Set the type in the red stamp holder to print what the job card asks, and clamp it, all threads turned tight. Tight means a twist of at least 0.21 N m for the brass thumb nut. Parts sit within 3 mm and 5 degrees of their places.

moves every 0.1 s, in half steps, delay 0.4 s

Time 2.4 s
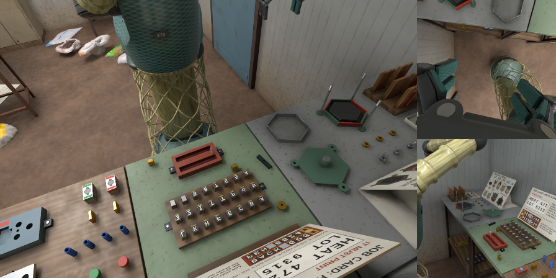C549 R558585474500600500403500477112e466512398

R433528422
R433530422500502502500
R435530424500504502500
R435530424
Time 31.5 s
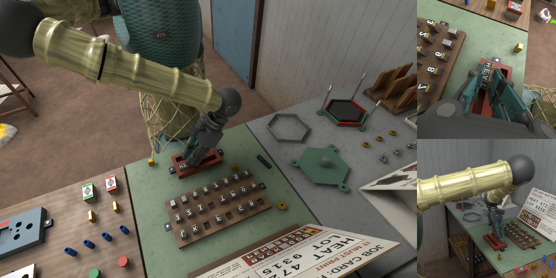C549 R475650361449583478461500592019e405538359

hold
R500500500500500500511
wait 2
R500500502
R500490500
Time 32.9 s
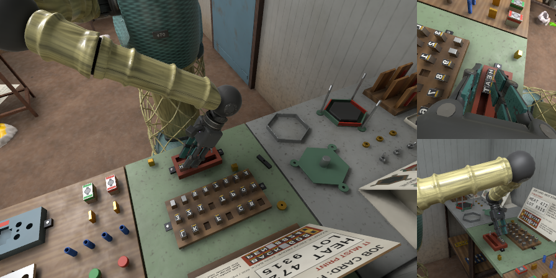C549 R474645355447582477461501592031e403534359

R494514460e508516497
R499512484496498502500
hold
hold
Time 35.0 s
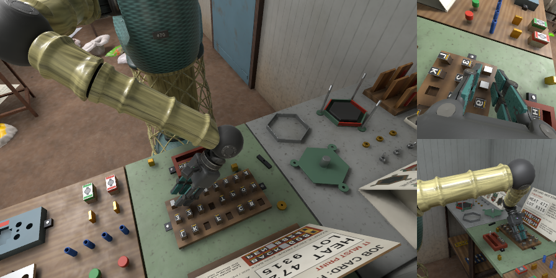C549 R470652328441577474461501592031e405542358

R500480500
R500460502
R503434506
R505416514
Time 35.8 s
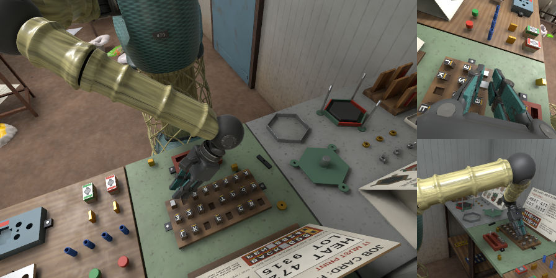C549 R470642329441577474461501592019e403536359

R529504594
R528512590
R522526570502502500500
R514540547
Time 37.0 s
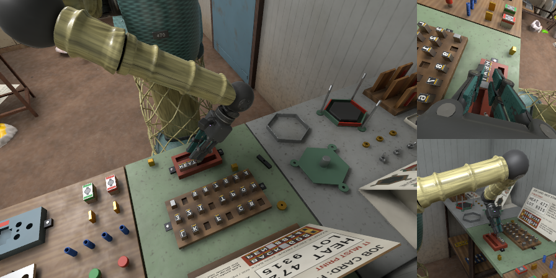C549 R480645363441577475461500592019e415534362

hold
hold
R500510500
R500520500
R498524500
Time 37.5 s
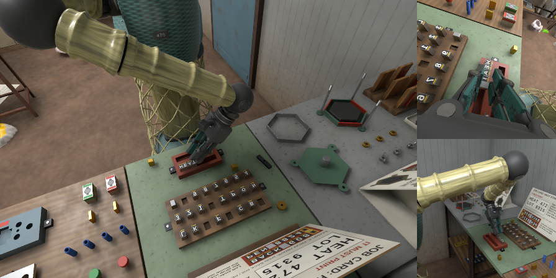C549 R480646363441577475461500592019e415535361

R498522500
R498516500
R498508500
hold
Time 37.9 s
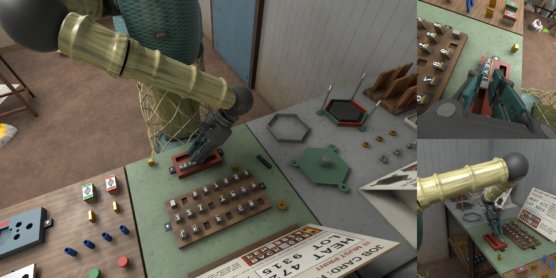C549 R480649362441577475461500592019e416537361

R500500500
hold
hold
R500502500500500500511
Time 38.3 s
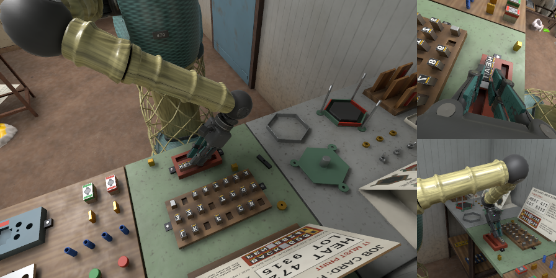C549 R479652362441577475461501592019e416539361

hold
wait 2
R500488502
R502472500
R519464492500500498500
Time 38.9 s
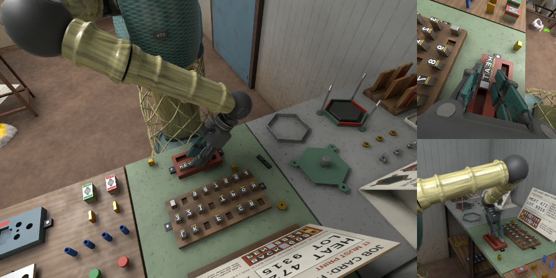C549 R479652362441577475461500592031e416539361

R549468484502500496500e514496505
R574480475503500494500
R590494470503500494500
R595500467501500494500
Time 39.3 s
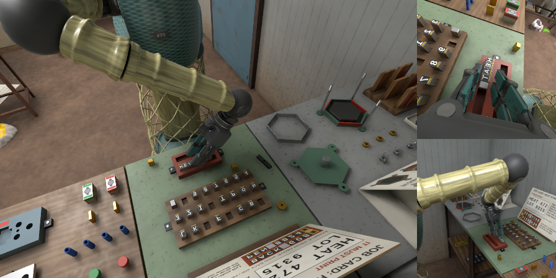C549 R480649362441577475461500592030e416537361

R597500467501498494500
R591500468501498494500
R582504473
R562508478500500496500
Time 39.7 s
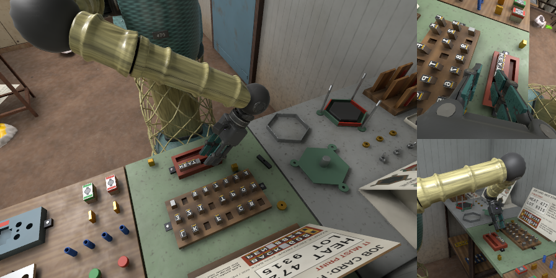C549 R494645357444580477462500592030e423538363

R537510487500498496500
R514508495500498496500
hold
R500500500
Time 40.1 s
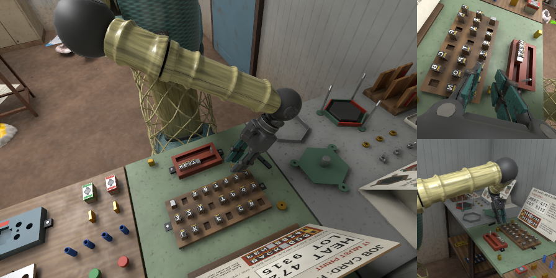C549 R514645350447582478461500592030e437545367

hold
hold
hold
hold
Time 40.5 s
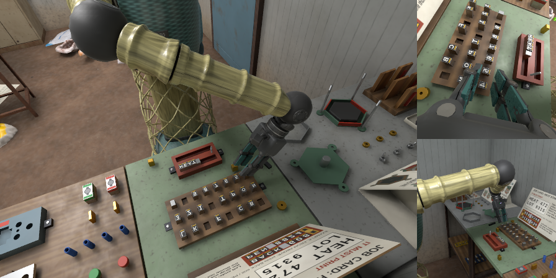C549 R519646349449583478461500592030e440547368

R500514500
R500526500
R500526500
R498518500
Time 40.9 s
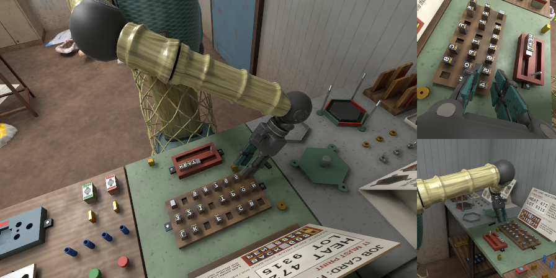C549 R519646349449583478461500592030e440547368

R498510500
hold
hold
R500500502500500500478
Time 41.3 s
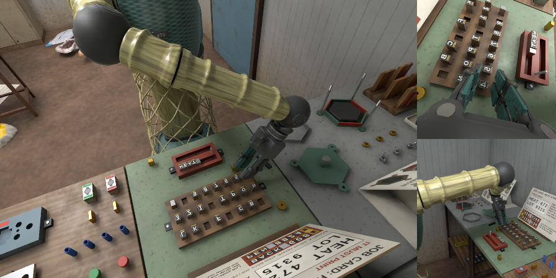C549 R519650348449583478461500592030e441550368

hold
R500498500
hold
R500496500
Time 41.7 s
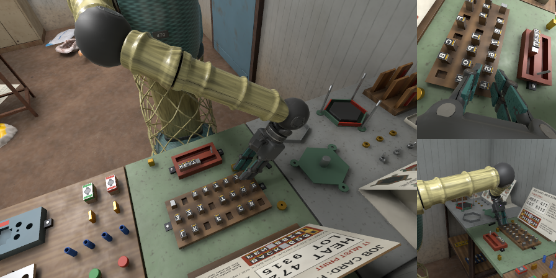C549 R519652348449583478461500592030e441550368

R500478500
R498456502
R485434507
R467422515
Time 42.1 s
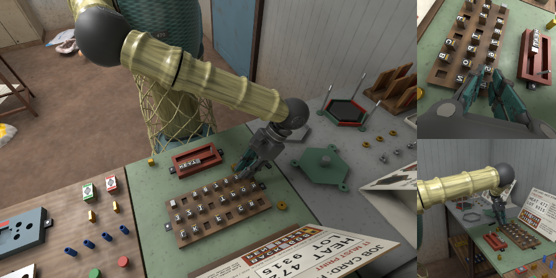C549 R519652348449583478461500592019e441550368

R440438525
R417466536
R405486539e420472479
R403498539
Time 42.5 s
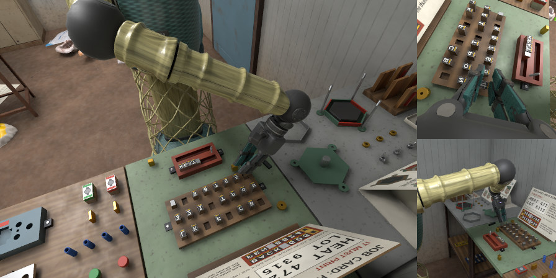C549 R517643349449583477461501592019e438544368

R405512541
R415524538
R444538525
R473546512
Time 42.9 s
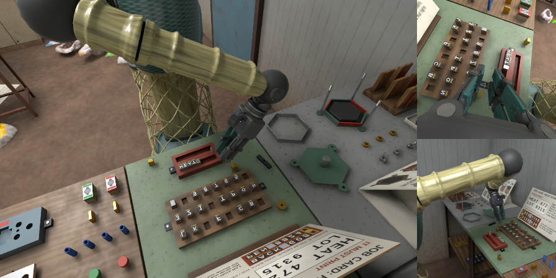C549 R501634356450583477460501592019e422534364

R492540505
R498526502
R500512502
hold
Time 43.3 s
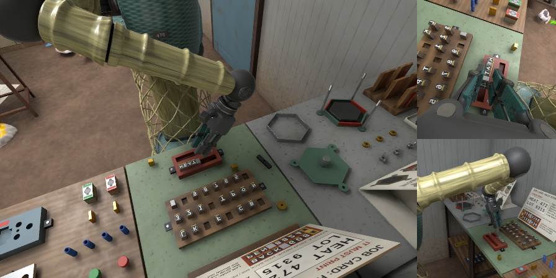C549 R484639363449583477461501592019e410532361

hold
R500498500
hold
hold
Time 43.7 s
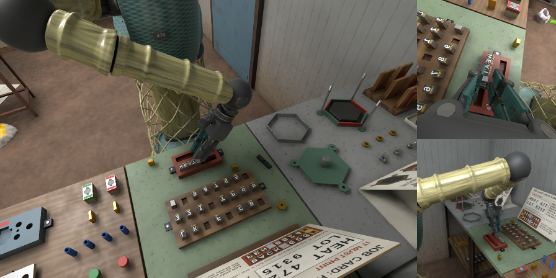C549 R483646364449583478461500592019e411536360

hold
R500510500
R500518500
R500522500
R498522500
R496516500
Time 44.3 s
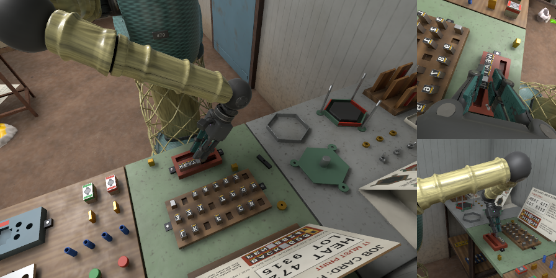C549 R483646364449583478461501592019e411536360

R498508500
R498504500
hold
R500500500
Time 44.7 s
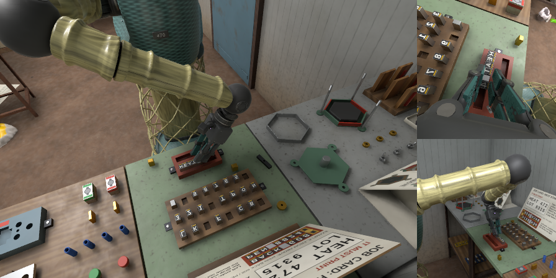C549 R483650364449583478461500592019e412539360

hold
R500500500500500500511
hold
hold
hold
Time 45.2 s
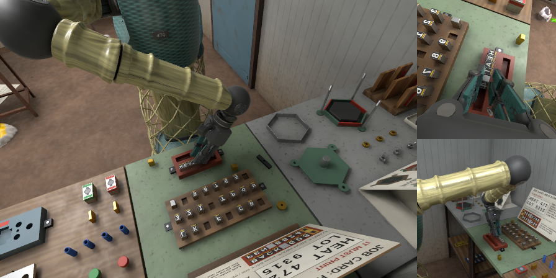C549 R482651364449583478461500592019e411539360

R500496500
R500482500
R504468496
R514464473
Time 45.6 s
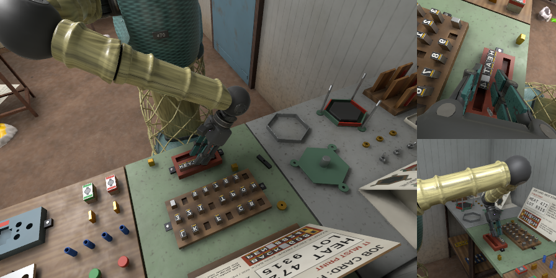C549 R482652364449583478461500592031e411539360

R525470448e504496502
R535482425e514510501
R540496414
R537506420
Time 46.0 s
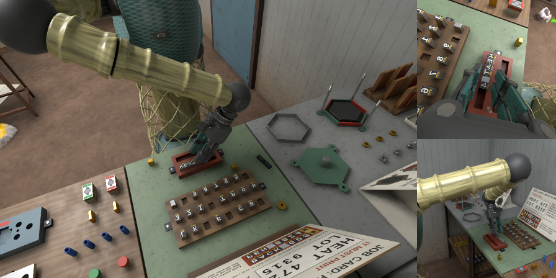C549 R483647362449583478461501592031e411537360

R532510435
R520512458
R511514483
R504510496
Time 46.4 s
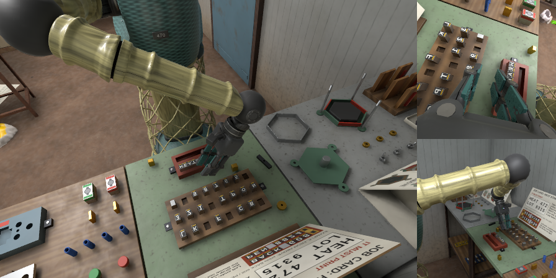C549 R490644346449583479461500592031e413538360

hold
hold
hold
hold
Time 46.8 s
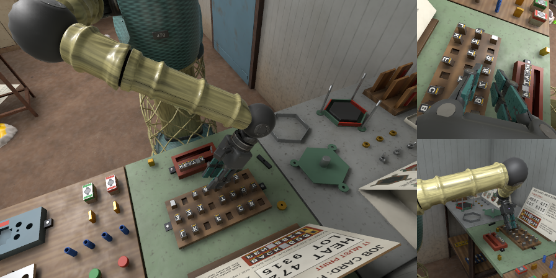C549 R494646338449583478461500592031e418542361

R498514500
R498526500
R500526500
R500516500
R500508502
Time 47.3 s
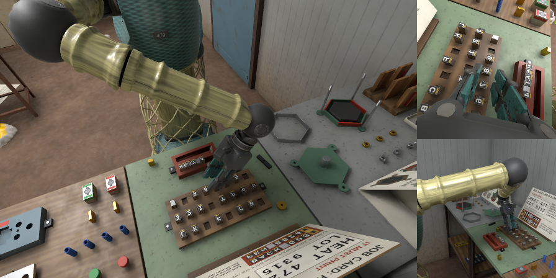C549 R494647338449583478461501592031e418542361

hold
R500500500
R500500500500500500478
hold
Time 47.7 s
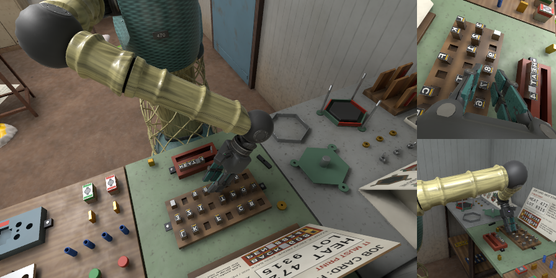C549 R494652338449583478461500592031e419545360

hold
hold
R500488500
R500466500
